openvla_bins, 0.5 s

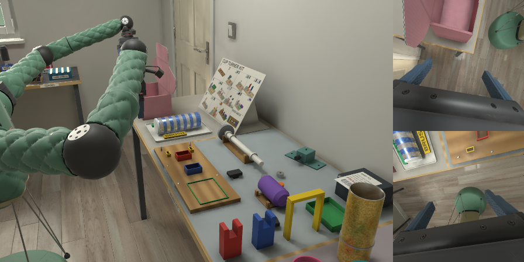R -218 -91 1237, -6 80 60, 36 58 -73, 110. L -379 -420 1973, 16 99 2, -93 16 -32, 110. Base. Camera 643, -2 -92 -40

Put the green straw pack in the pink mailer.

125 127 133 118 130 126 255 128 128 128 128 128 128 255 128 128 128
